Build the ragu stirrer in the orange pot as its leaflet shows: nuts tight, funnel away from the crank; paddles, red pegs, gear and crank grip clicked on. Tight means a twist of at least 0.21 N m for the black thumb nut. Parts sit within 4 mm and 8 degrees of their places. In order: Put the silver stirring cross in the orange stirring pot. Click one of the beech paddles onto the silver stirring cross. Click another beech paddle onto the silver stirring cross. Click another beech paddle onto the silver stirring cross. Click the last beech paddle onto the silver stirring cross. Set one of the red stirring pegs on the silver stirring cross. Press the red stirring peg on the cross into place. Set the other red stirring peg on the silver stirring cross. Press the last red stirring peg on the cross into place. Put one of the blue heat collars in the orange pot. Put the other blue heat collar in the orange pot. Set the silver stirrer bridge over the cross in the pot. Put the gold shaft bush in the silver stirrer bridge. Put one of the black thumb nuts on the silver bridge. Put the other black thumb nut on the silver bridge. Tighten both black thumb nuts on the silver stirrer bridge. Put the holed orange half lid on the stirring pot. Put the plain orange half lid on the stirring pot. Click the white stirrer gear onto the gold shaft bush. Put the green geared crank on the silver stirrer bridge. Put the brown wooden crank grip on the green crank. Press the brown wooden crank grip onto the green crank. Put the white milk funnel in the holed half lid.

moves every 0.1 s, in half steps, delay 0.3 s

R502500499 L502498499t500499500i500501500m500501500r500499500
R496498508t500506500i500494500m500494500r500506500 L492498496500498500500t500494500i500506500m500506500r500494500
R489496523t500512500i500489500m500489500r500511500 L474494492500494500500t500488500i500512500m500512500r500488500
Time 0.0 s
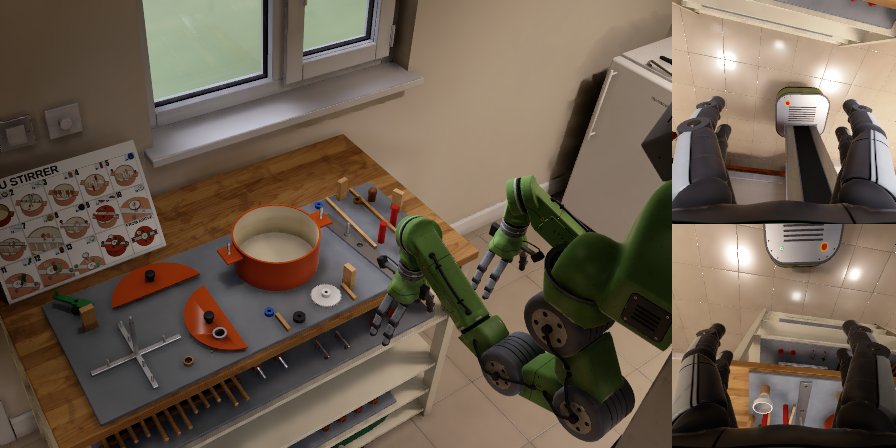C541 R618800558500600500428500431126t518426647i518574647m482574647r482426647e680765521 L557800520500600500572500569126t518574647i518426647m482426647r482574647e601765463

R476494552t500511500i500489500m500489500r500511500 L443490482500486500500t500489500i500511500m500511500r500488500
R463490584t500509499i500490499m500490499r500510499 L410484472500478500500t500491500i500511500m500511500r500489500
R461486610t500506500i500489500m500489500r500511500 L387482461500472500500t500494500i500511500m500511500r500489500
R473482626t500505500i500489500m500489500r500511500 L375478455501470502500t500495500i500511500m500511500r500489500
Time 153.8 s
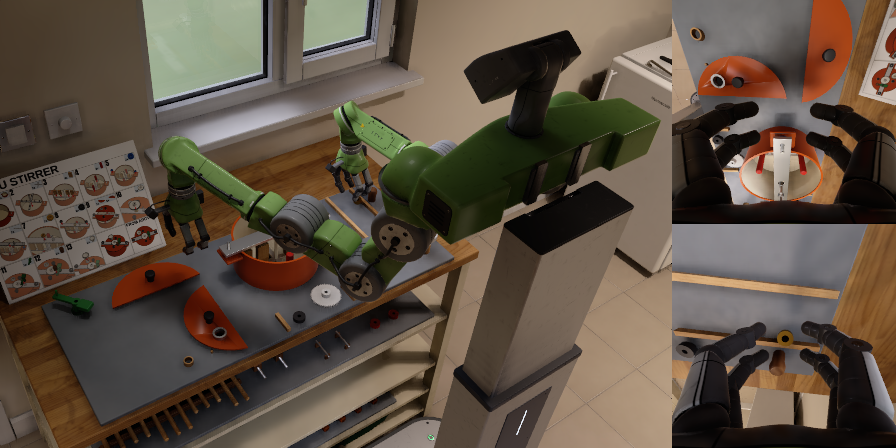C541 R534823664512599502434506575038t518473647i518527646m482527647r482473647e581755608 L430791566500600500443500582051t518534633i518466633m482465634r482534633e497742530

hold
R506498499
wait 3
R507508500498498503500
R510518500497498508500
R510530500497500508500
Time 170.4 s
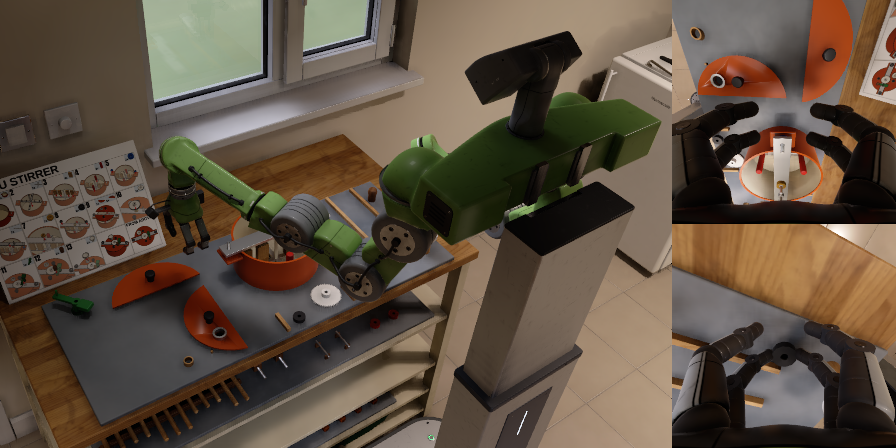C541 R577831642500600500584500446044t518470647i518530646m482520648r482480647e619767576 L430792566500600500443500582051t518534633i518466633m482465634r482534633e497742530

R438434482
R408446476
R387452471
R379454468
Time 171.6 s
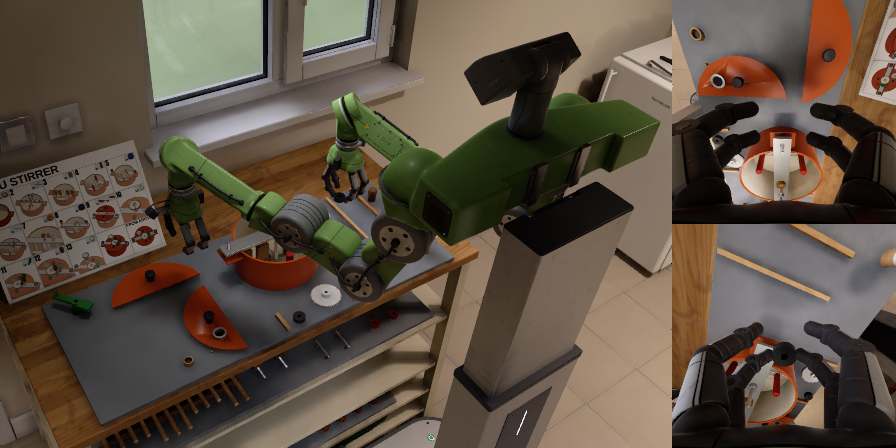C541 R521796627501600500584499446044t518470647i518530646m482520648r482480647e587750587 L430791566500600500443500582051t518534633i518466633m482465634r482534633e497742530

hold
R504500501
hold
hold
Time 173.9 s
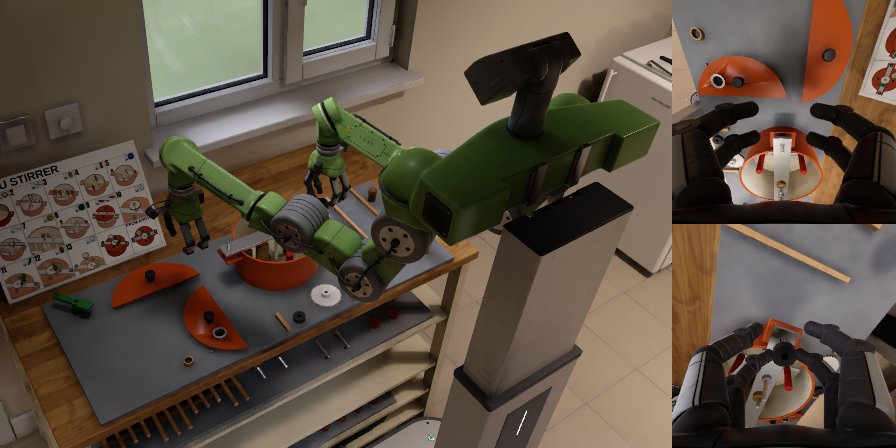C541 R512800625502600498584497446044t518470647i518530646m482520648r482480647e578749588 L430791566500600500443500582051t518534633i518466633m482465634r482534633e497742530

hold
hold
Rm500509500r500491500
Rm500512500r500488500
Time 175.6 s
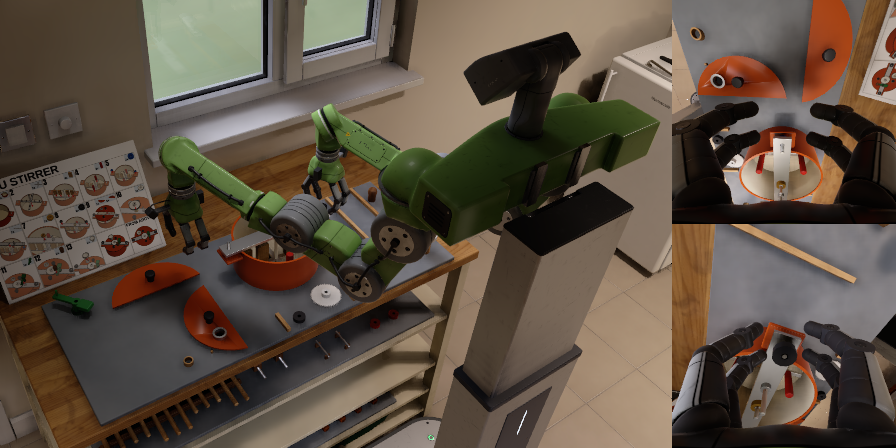C541 R512804625502600498584497446044t518470647i518530646m482530647r482470647e578752588 L430791566500600500443500582052t518534634i518466634m482465634r482534634e497742530

Lt500516500i500484501m500484500r500516501
hold
hold
hold
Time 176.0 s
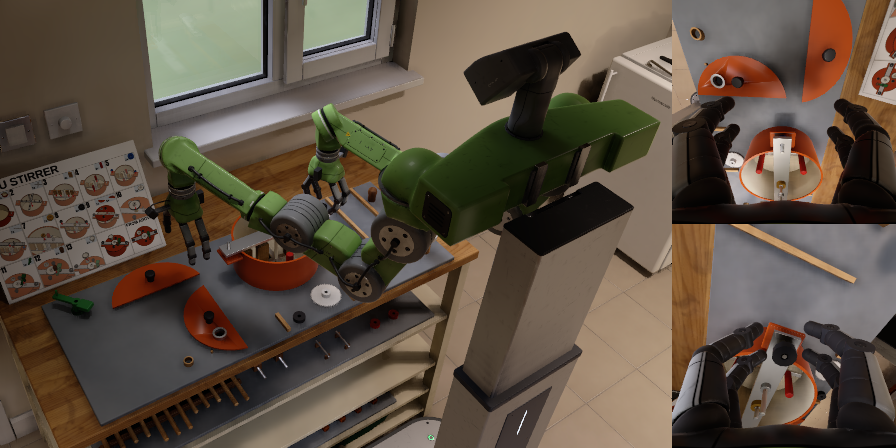C541 R512804625502600498584497446044t518470647i518530646m482530647r482470647e578752588 L430791566500600500443500582119t519567647i518433647m482433647r482567647e497742530

R504484501 L512498508500492500500t500489500i500506500m500506500r500494500
R506468502e495490504 L523498520500480500500t500487500i500511500m500511500r500488500e501500506
R516458509 L541496540501464498500t500489500i500511500m500511500
R532456517 L558494557499446497500t500493499i500510499m500511499r500490499
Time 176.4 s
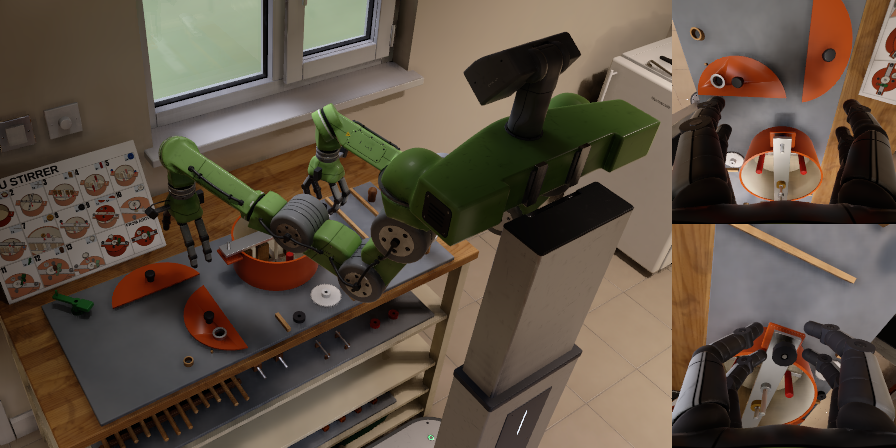C541 R512804625502600498584497446044t518470647i518530646m482530647r482470647e578752588 L430791566500600500443500582126t519574646i518426647m482426647r482574647e497742530

R558466535 L577494572499428497500t500494500i500510500m500511500r500490500
R582480554 L591494579501418498500t500495500i500510500m500511500r500489500
R597488564502500501500 L601496576502414497500t500495500i500511500m500512500r500488500
R605490567 L602496570502410497500t500494500i500511500m500512500r500489500
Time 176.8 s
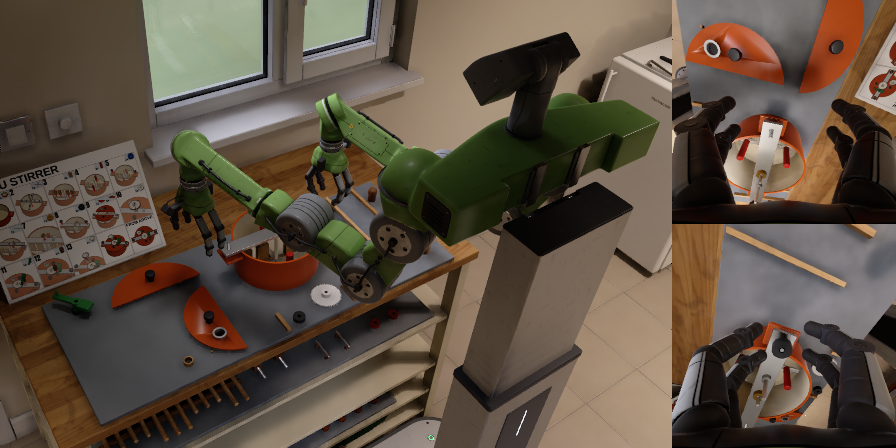C541 R515796627501600498584498445044t518470647i518530646m482530647r482470647e580749589 L437791574501600500423501564105t519560647i518439647m482440647r482561647e501743533

R606490568 L604496561502410497500t500493500i500511500m500512500r500489500e545518519
R604490568501498498500e525492512 L607496556502412497500t500492500i500511500m500512500r500488500e552504509
R595490563e540496520 L611496550504412498500t500492500i500511500m500512500r500488500
R586494554502500501500e536496518 L614498542504410498500t500491500i500512500m500505500r500489500
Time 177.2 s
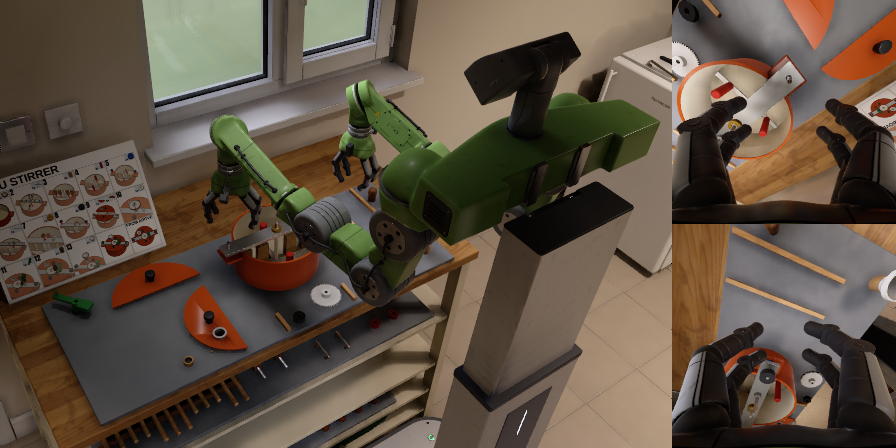C541 R534793640500600499584499445044t518470647i518530646m482530647r482470647e592749592 L458790591501600502400501505085t519553647i518452647m482454647r482547647e511750538

R562494540 L617498534504410498500t500491500i500505500m500505500r500495500
R537494523 L618498530504412498500t500489500i500505500m500503500r500496500
R518496510 L619510521504412498500t500497500i500506499m500506499r500494499
L619522514501414498500t500486497i500524493m500524493r500476493
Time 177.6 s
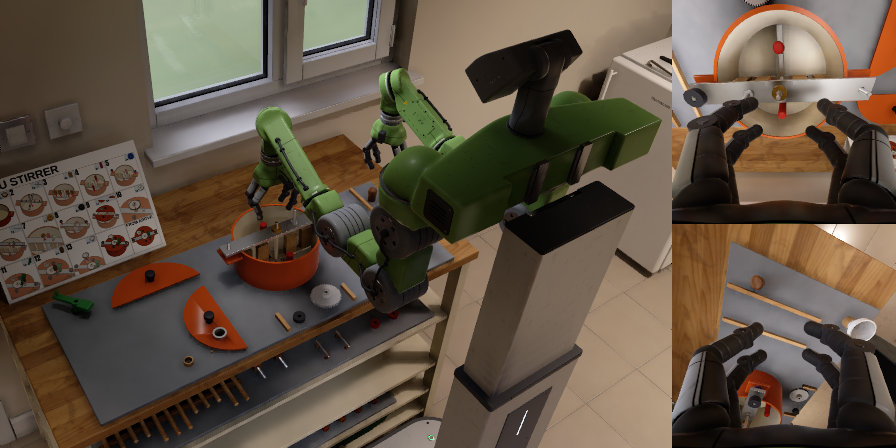C541 R555791654499600499584500446044t518470647i518530646m482530647r482470647e601748595 L481790602499600505419502441062t519543647i518465647m482467647r482534647e523755540

L608526506501424498500t500496500i500501500m500501500r500500499
L590524503503438499500t500490498i500508498m500508498r500492498
L563518500501458498500t500502501i500489503m500488503r500512503
L538512497501474498500
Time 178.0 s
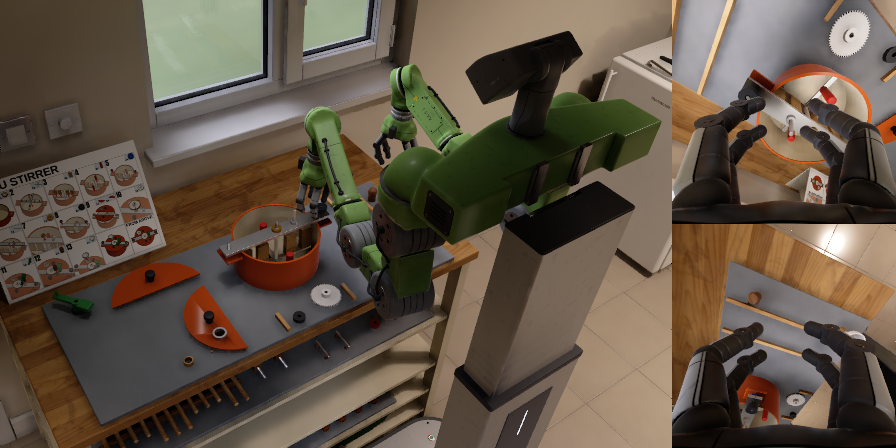C541 R560791658500600500584500446044t518470647i518530646m482530647r482470647e603747596 L507792608495600506472504404041t519533646i518476645m482475645r482524645e535763539

L517504497501488498500
L504500498
L499498497500500500500i500498500m500499500
hold
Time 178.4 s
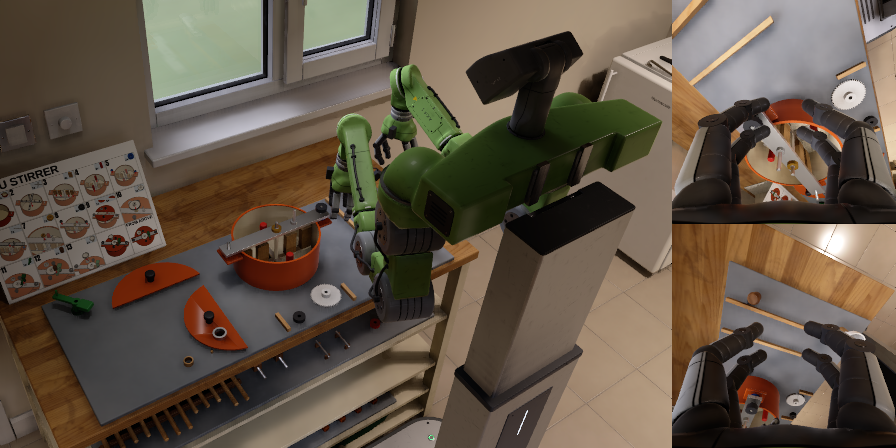C541 R560791658500600500584500446044t518470647i518530646m482530647r482470647e603747596 L522796608493600505506506400038t519528646i518474646m482473646r482526646e541766537

hold
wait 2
R498500496
hold
R499498497
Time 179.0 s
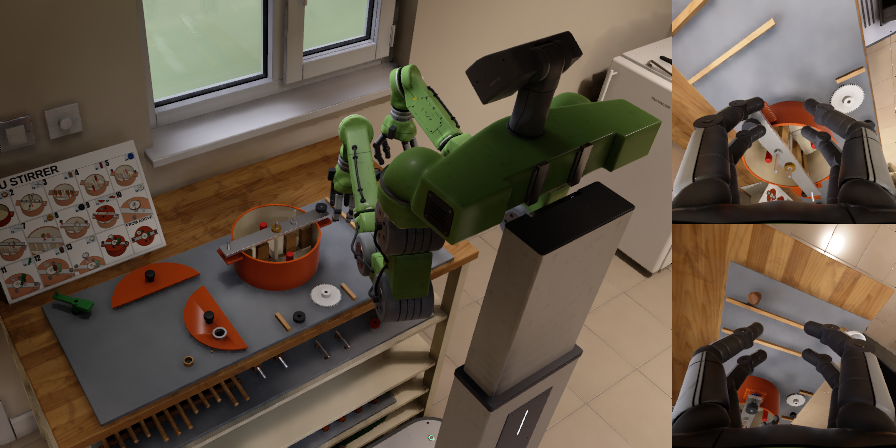C541 R560791658500600500584500446044t518470647i518530646m482530647r482470647e603747596 L522796608493600505508506400043t519529646i518470647m482470647r482530646e541766536

hold
hold
B499503500
B494512500
B488524500
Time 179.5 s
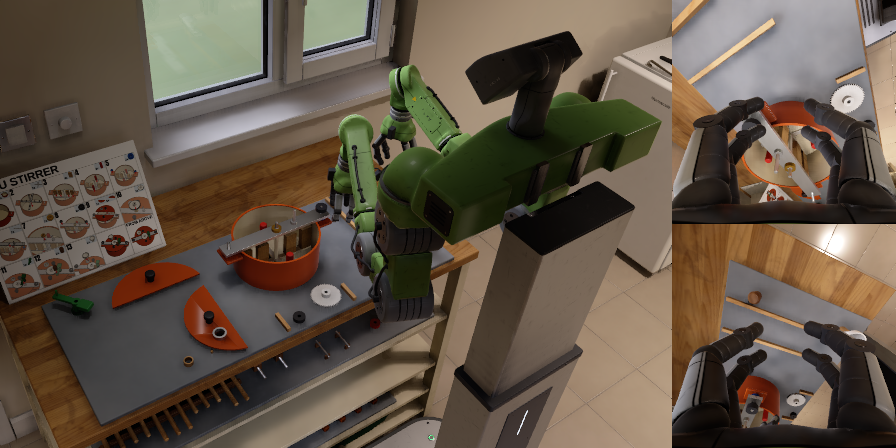C541 R559791657500600500584500446044t518470647i518530646m482530647r482470647e603747596 L522796608493600505508506400043t519529646i518470647m482470647r482530646e541766537

B483536500
B479545501
B475552501
B474555501
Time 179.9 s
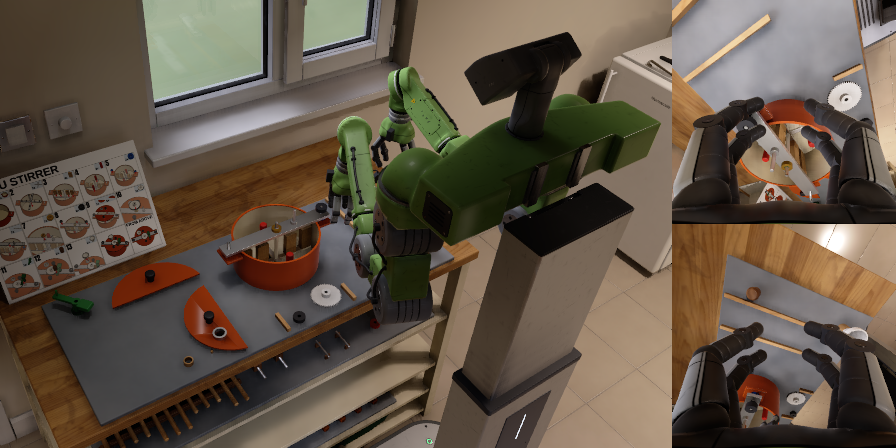C541 R558792654499600499584500446044t518470647i518530646m482530647r482470647e600747591 L520797605493600504508505400043t519529646i518470647m482470647r482530646e538766531

B475554500
L503500502 B476550500
B479544500
B484535501
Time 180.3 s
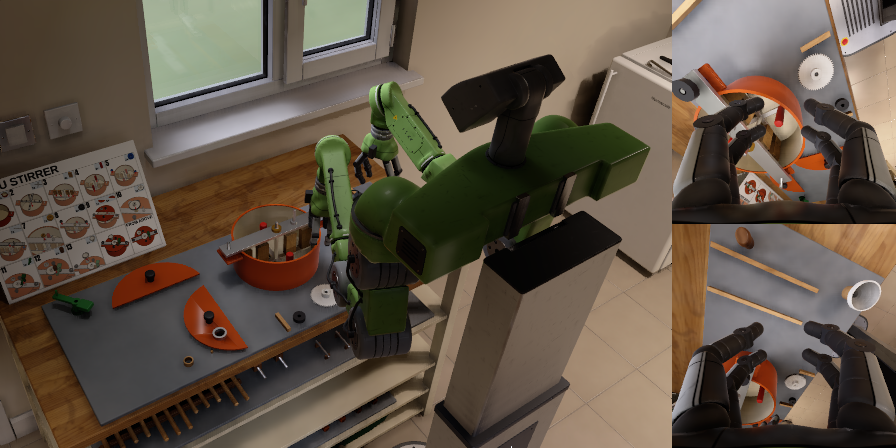C541 R544790631500600500584500446044t518470647i518530646m482530647r482470647e588747571 L507796582493600505508506401043t519529646i518470647m482470647r482530646e526766511

B489523500
B495511500
hold
hold
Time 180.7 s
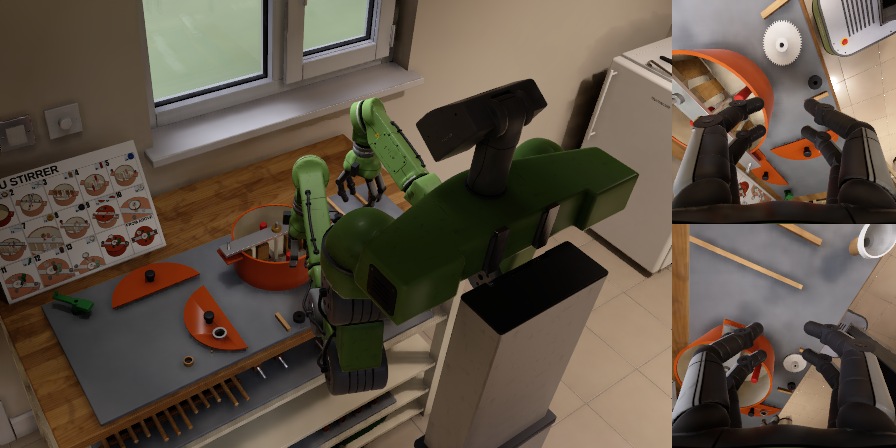C541 R533791613500600500584500446044t518470647i518530646m482530647r482470647e577747553 L496796563493600506508506401043t519529646i518470647m482470647r482530646e516767492

hold
hold
hold
hold
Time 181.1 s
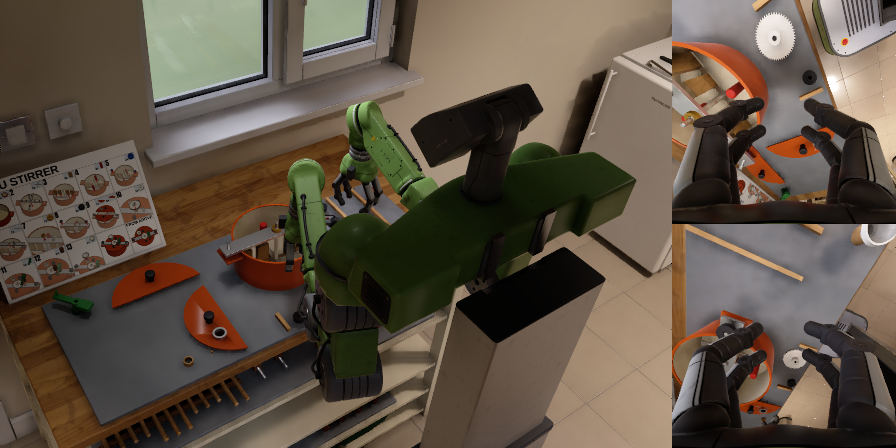C541 R532791611500600500584500446044t518470647i518530646m482530647r482470647e576747550 L495796562493600505508506400043t519529646i518470647m482470647r482530646e514766490

hold
hold
hold
L507512493
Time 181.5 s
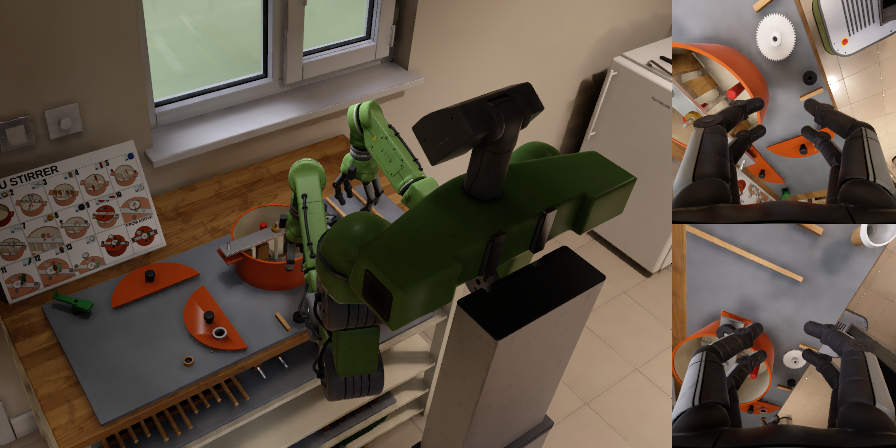C541 R532791610500600500584500446044t518470647i518530646m482530647r482470647e576747550 L495796561493600505508506401043t519529646i518470647m482470647r482530646e514766490

L512530482e506520480
L520556468e513530460
L528580459
L532592457e517554444
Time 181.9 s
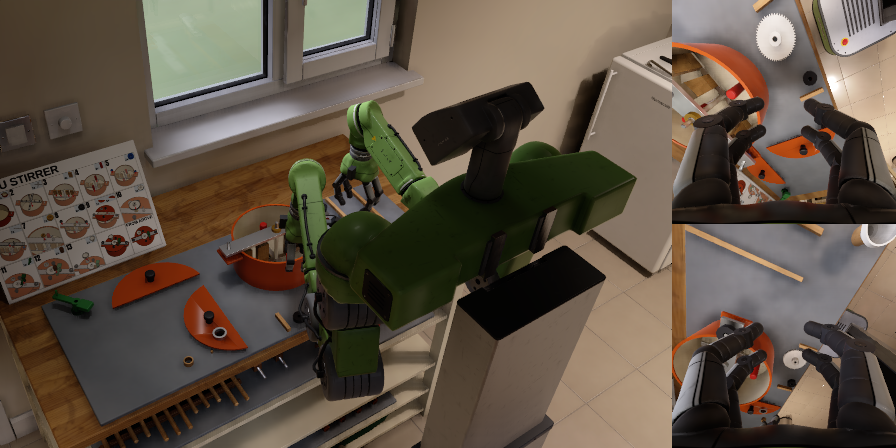C541 R532791611500600500584500446044t518470647i518530646m482530647r482470647e576747550 L495797561493600505508506400043t519529646i518470647m482470647r482530646e514767489

L530590460
L519570472
L510544485
L505520493
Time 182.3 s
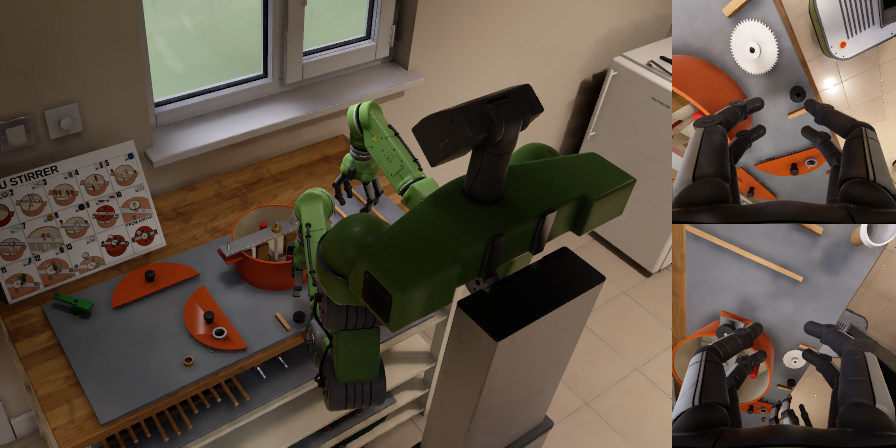C541 R532791611500600500584500446044t518470647i518530646m482530647r482470647e576747550 L501813553493600505508506400043t519529646i518470647m482470647r482530646e518777479

hold
hold
hold
hold
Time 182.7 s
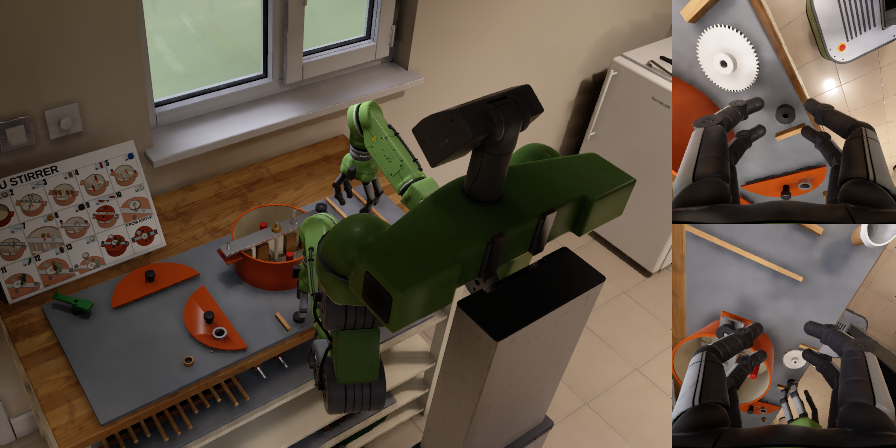C541 R532791611500600500584500446044t518470647i518530646m482530647r482470647e576747550 L504824550493600505508506400043t519529646i518470647m482470647r482530646e519783473

hold
L499508497495500497500
L499518497493500493500
L498530499495500494500
L499540497496500495500
L499534497
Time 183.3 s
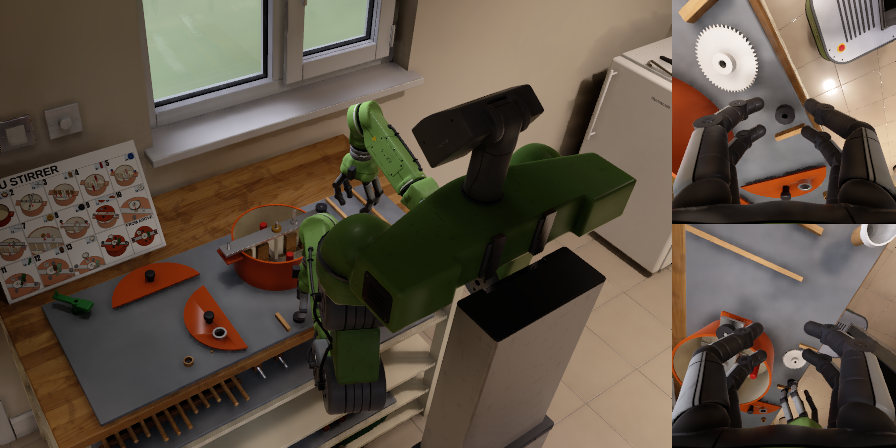C541 R532791611500600500584500446044t518470647i518530646m482530647r482470647e576747550 L504825549494600504508504400043t519529646i518470647m482470647r482530646e519782473

L499524497
L501512498
hold
hold
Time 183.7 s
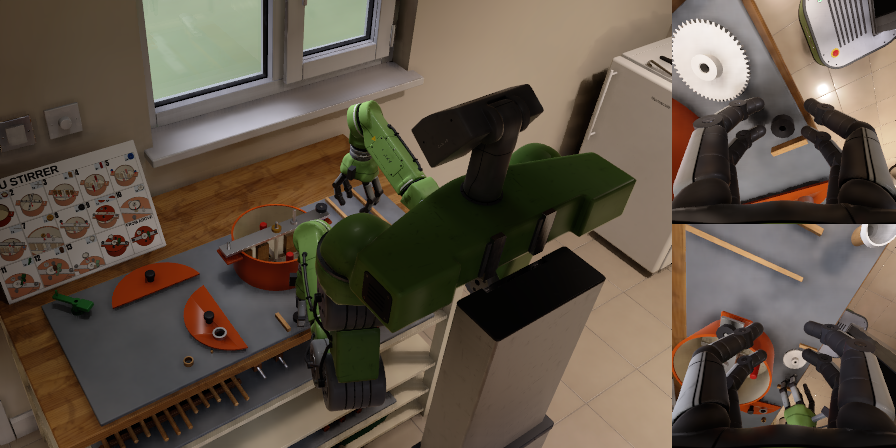C541 R532791611500600500584500446044t518470647i518530646m482530647r482470647e576747550 L503832549498600500508500400043t519529646i518470647m482470647r482530646e518785474

Lm500509500r500491500
Lm500512500r500488500
hold
hold
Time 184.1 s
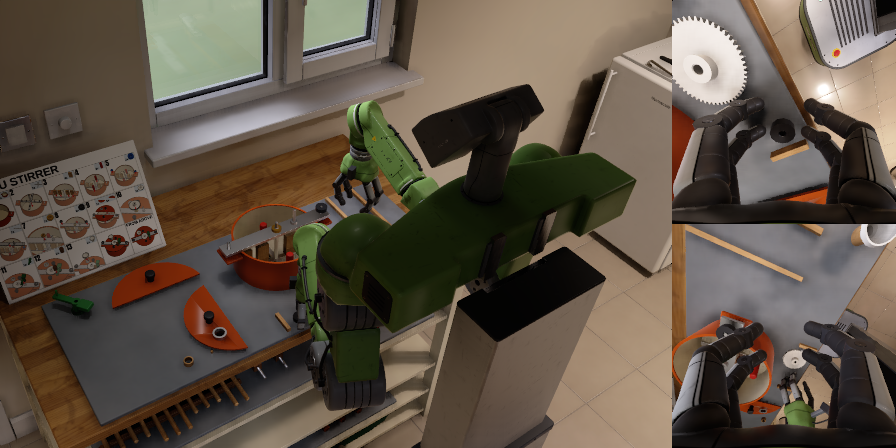C541 R532791611500600500584500446044t518470647i518530646m482530647r482470647e576747550 L503834549498600500508501400043t519529646i518470647m482470647r482530646e518785474

Lm500507499r500493499
Lm500510499r500490499
Lm500513498r500487498
Lm500515496r500485496
Lm500517494r500483494
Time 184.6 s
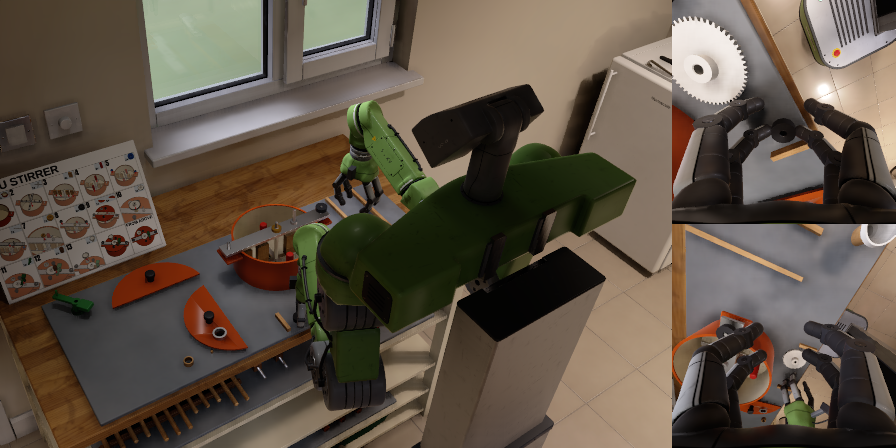C541 R532791611500600500584500446044t518470647i518530646m482530647r482470647e576747550 L503834549498600501508501400043t519529646i518470647m482479648r482521648e518785474

hold
hold
L498484499
L496462499
L483432510
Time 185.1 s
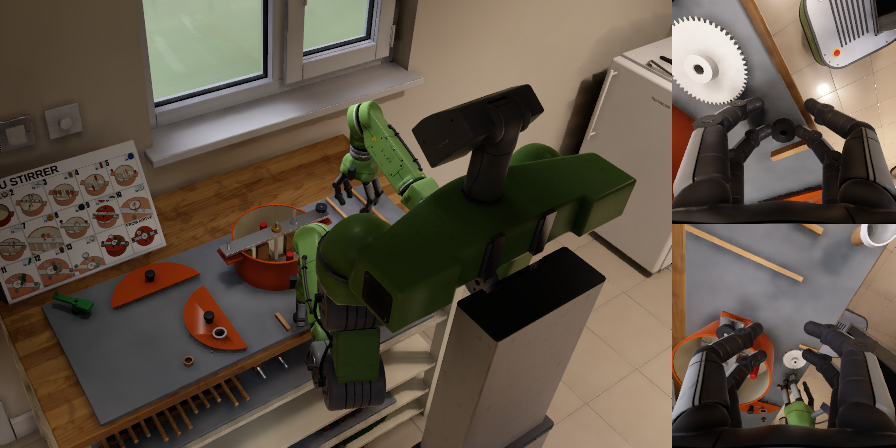C541 R532791611500600500584500446044t518470647i518530646m482530647r482470647e576747550 L503834549498600501508501400043t519529646i518470647m482480648r482520648e518785474

L468406522
L453394533
L439394543
L422412553498500499500
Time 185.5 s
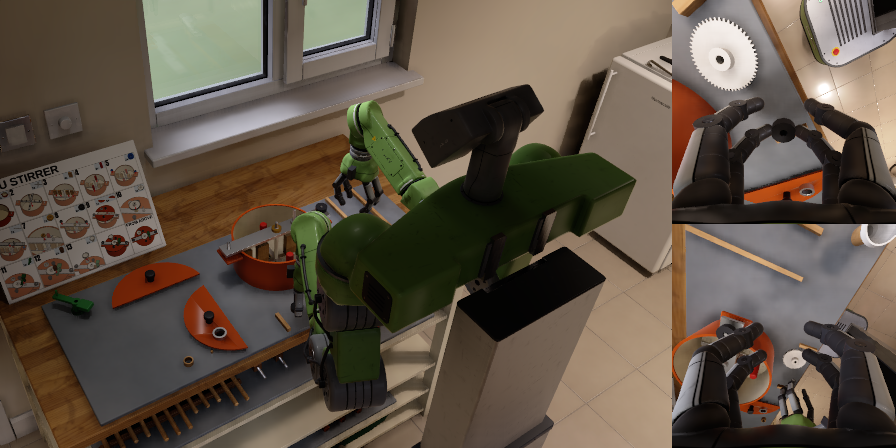C541 R532791611500600500584500446044t518470647i518530646m482530647r482470647e576747550 L501823551498600501508501400043t519529646i518470647m482480648r482520648e517782476

L410436560
L400454567
L396464570
L399470569503500499500
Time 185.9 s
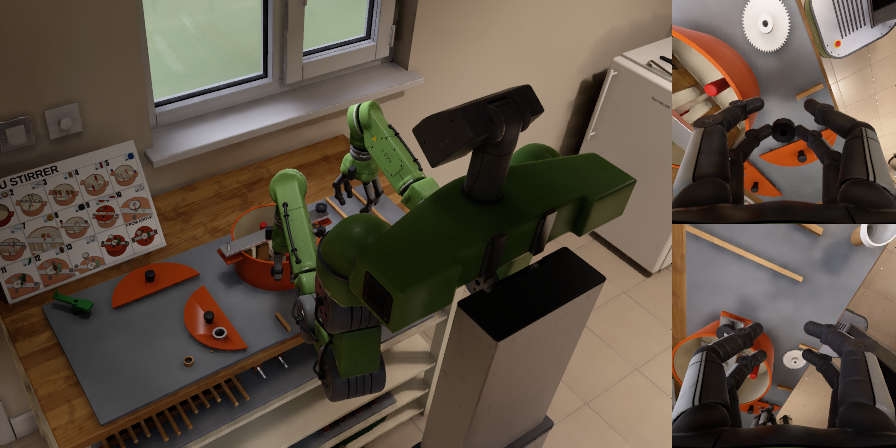C541 R532791611500600500584500446044t518470647i518530646m482530647r482470647e576747550 L486803561499600500508500400043t519529646i518470647m482480648r482520648e511768490

L409478561503500499500
L436496543
L464510524
L484510509
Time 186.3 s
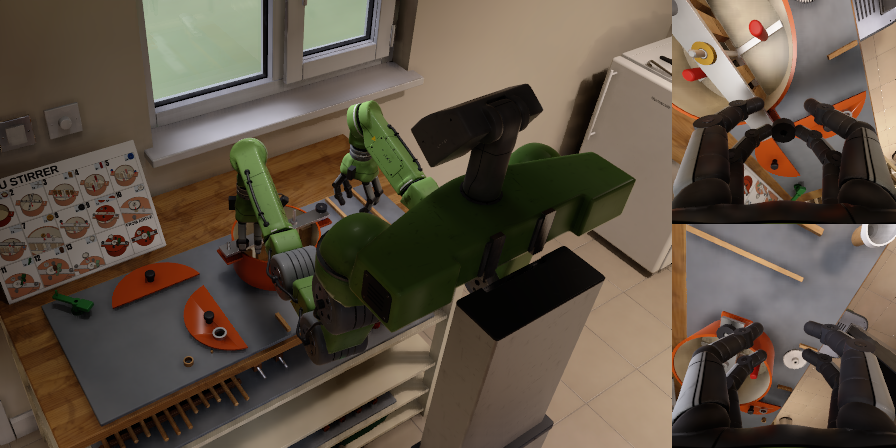C541 R532791611500600500584500446044t518470647i518530646m482530647r482470647e576747550 L464796576501600499508499400043t519529646i518470647m482480648r482520648e498756508

hold
hold
hold
hold
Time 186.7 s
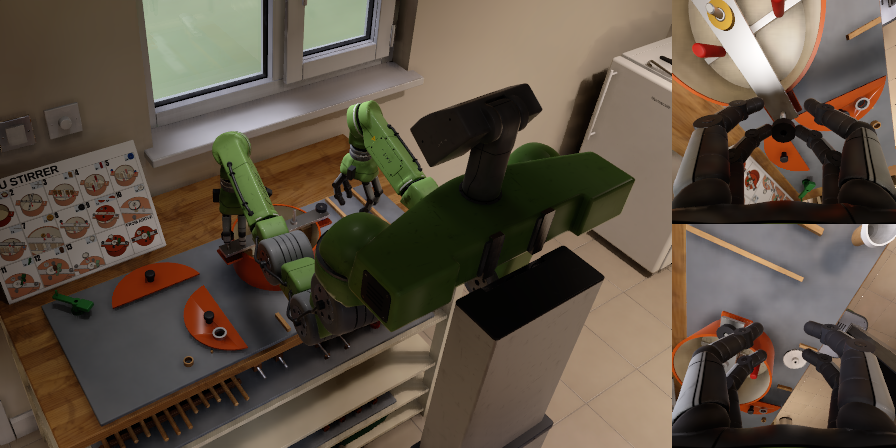C541 R532791611500600500584500446044t518470647i518530646m482530647r482470647e576747550 L456797582500600499508499400043t519529646i518470647m482480648r482520648e491753515

hold
hold
L502498497
hold
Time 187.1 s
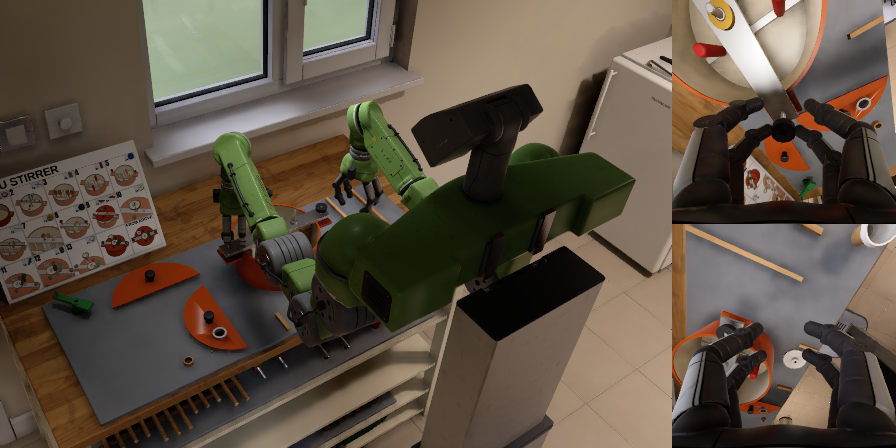C541 R532791611500600500584500446044t518470647i518530646m482530647r482470647e576747550 L456797582500600500508500400043t519529646i518470647m482480648r482520648e491753515

hold
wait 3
L502508497501500503500
L504518498
L504524498501500503500
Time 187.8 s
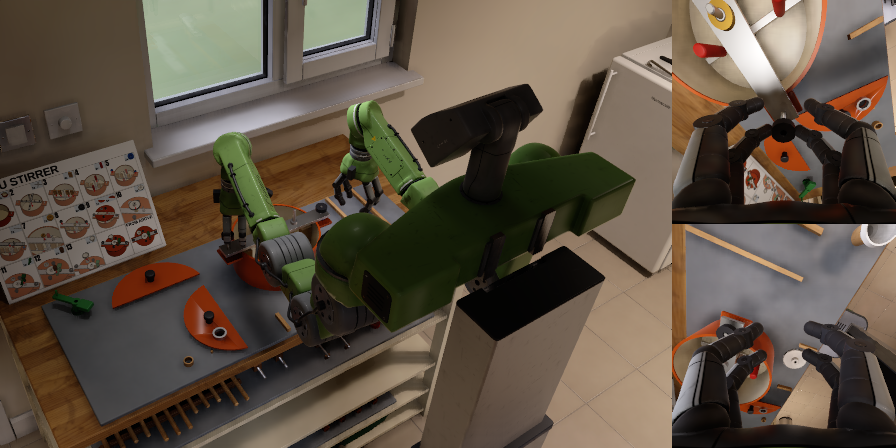C541 R532791611500600500584500446044t518470647i518530646m482530647r482470647e576747550 L457797582500600500508500400043t519529646i518470647m482480648r482520648e491753515

L501524498
L501520498
L501514498
L499506497
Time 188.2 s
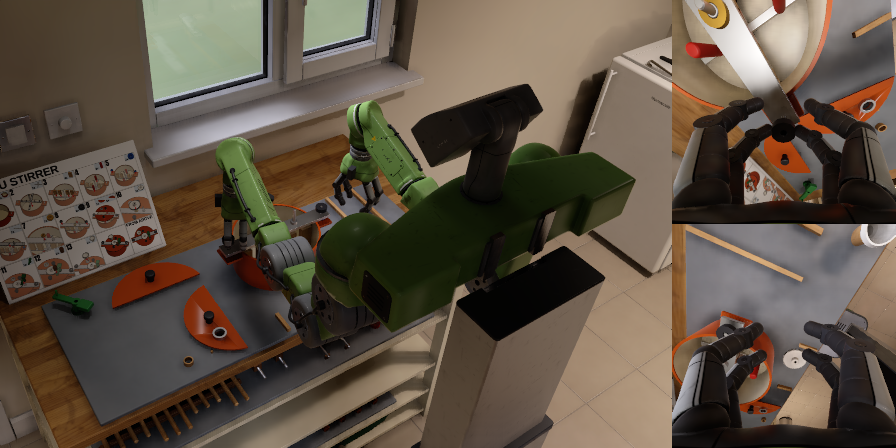C541 R532791611500600500584500446044t518470647i518530646m482530647r482470647e576747550 L457802582498600500508500400043t519529646i518470647m482480648r482520648e492756514

hold
hold
Lm500487500r500511500
Lm500488500r500513500
Lm500488499r500513500
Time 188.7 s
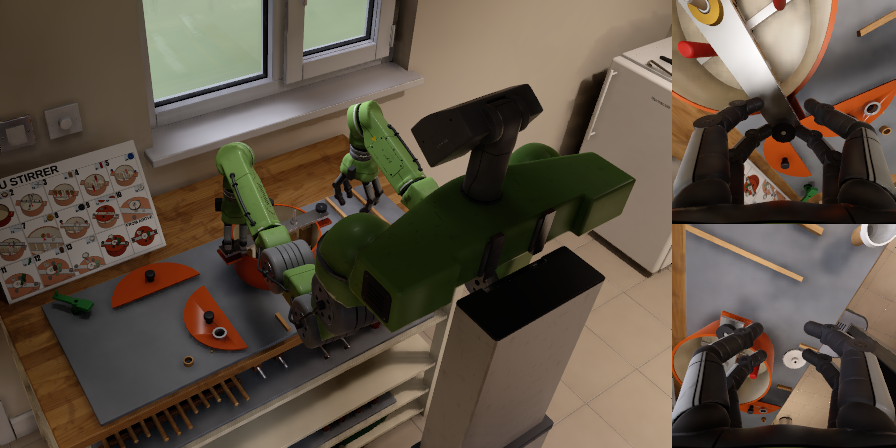C541 R532791611500600500584500446044t518470647i518530646m482530647r482470647e576747550 L457804582498600500508500400043t519529646i518470647m482480648r482520648e492758514

L502500497r500507499
L502498497m500500499r500499499
Lm500502500
hold
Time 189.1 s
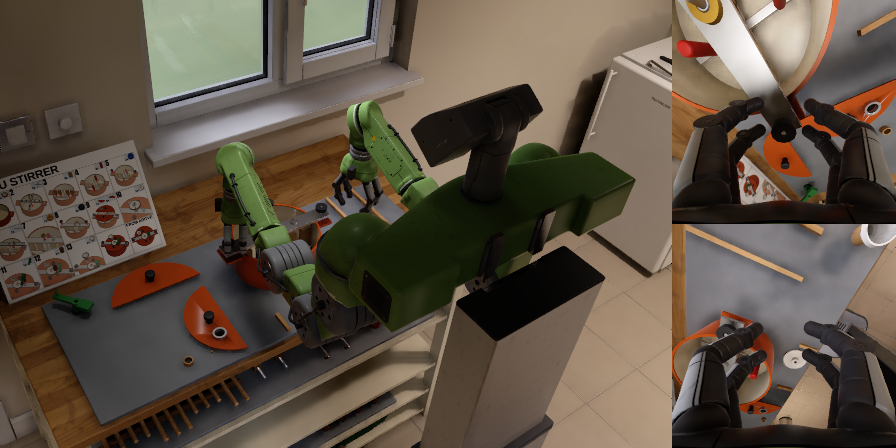C541 R532791611500600500584500446044t518470647i518530646m482530647r482470647e576747550 L457805582498600500508500400043t519529646i518470647m482469647r482532648e492758514

Lm500502500r500498500
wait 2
R492500502500486500500t500505500i500495500m500495500r500505500 L501488498t500496501i500505500m500506500r500494500
R481502506500466500500 L499474497500496500500
R468504515500442500500t500505500i500495500m500495500r500505500 L497462498500486500500t500495500i500505500m500506500r500495500
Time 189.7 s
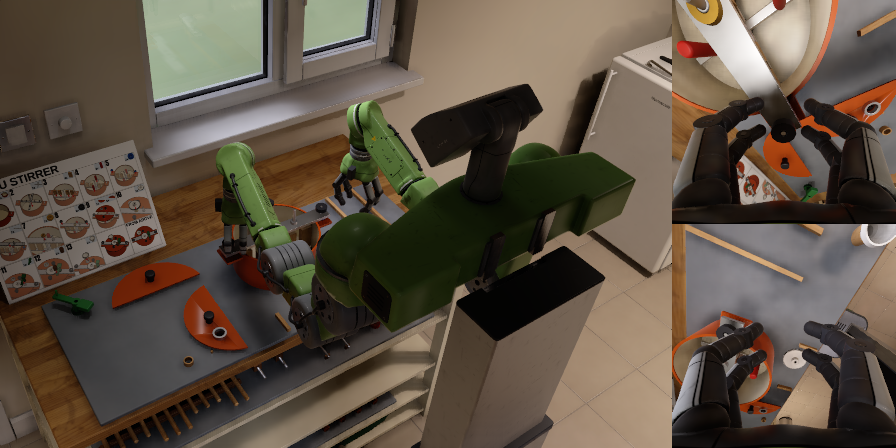C541 R532791611500600500584500446044t518470647i518530646m482530647r482470647e576747550 L457805582498600500508500400043t519529646i518470647m482470647r482530647e492758514

R455506520502420501500t500501500i500499500m500498500r500502500 L492460497499476497500t500496499i500505499m500505499r500495499
R447508524502408501500t500508498i500489497m500489497r500511497e460492533 L486472495499458497500t500490497i500514496m500514496r500485496e490482508
R446508526502404501500t500502500i500498500m500498500r500502500 L479484495499444497500t500499500i500502500m500500499r500499500
R447508524502404501500t500505498i500493498m500493498r500507498 L483494496499450497500i500498501m500497501r500503501
